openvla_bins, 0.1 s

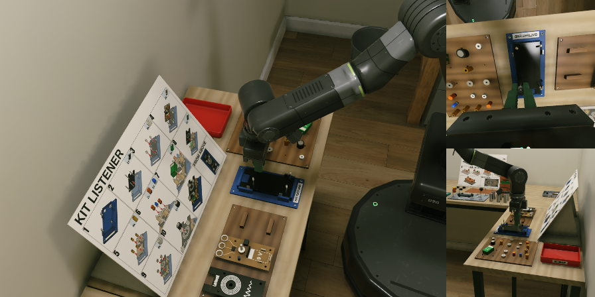R 92 40 1165, 8 63 78, -31 75 -58, 11. Camera 995, -8 -62 -78

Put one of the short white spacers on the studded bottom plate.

129 132 132 128 128 128 0
